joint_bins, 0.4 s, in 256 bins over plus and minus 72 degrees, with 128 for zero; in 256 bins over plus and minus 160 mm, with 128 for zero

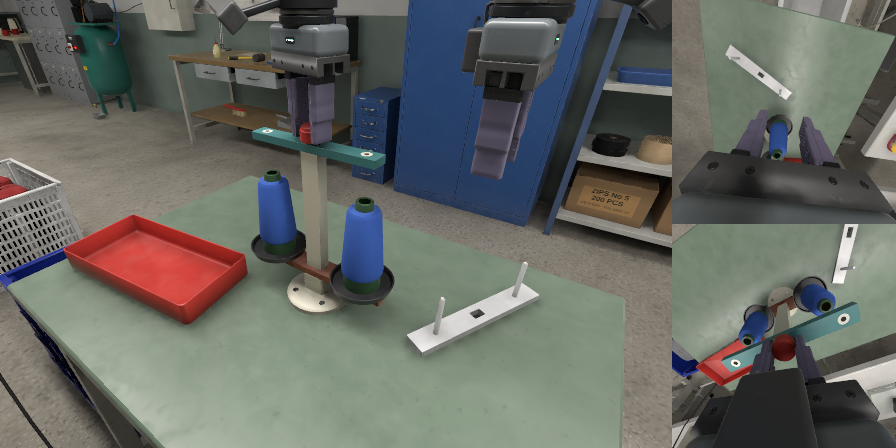R joints 12 -10 -28 81 -29 -96 -99, 424 30 1029, 0 0 -100, 40 92 0, 32. L joints 7 -8 20 93 -52 -102 -66, 447 260 1037, 0 0 -100, 99 -15 0, 46. Torso joints 710. Base. Camera 832 270 1171, -76 -38 -52, -45 90 -1

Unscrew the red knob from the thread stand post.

128 128 127 128 130 128 48 0 128 128 128 128 128 128 128 124 128 128 128 128
